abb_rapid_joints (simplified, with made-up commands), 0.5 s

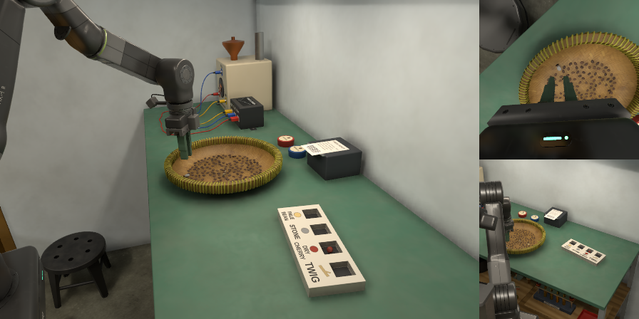R joints -29 43 76 0 61 -107, 574 212 82, 0 0 -100, 69 73 0, 17. Torso joints 417. Camera 295 -656 467, 42 81 -42, 88 -48 -5
MoveAbsJ [-29.2,43.3,75.7,-0.2,60.7,-107.3], v10, fine, tool0;
g_MoveTo 16.7;
Set_torso [417.0];

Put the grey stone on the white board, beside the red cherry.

MoveAbsJ [-29.5,43.9,76.1,-0.1,59.7,-107.1], v20, fine, tool0;
